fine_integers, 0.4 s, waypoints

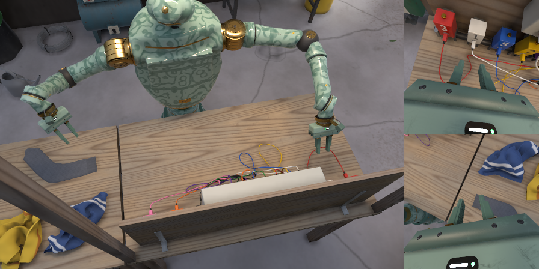R 319 -492 264, 42 30 -86, 57 -82 -1, 34. L 551 523 186, 58 0 -81, 0 -100 0, 34. Base. Camera 1003 -79 1320, -48 9 -87, 20 98 -1
31879,-49221,26369,-27460,-8604,-7596,3369,55076,52297,18622,-29869,39,-9592,3371,0,0,0

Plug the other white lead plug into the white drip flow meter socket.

31877,-49246,26364,-27465,-8603,-7592,3369,49295,49643,23810,-30307,115,-8339,3371,3,-2,-3
